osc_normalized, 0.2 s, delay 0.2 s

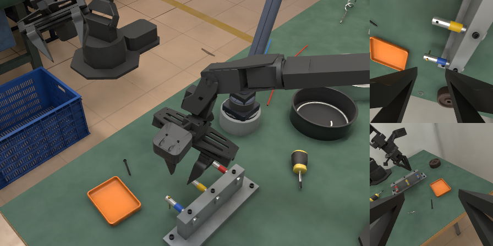R 286 -260 230, 31 86 -41, 86 -44 -26, 66. L 295 81 123, 31 -7 -95, -19 97 -13, 34. Camera 603 384 664, -52 -50 -69, -69 72 0

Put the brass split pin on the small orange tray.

[0.000, 0.000, 0.000, 0.000, 0.000, 0.000, -1.00, 0.010, -0.023, -0.018, 0.019, -0.039, -0.058, -0.03]
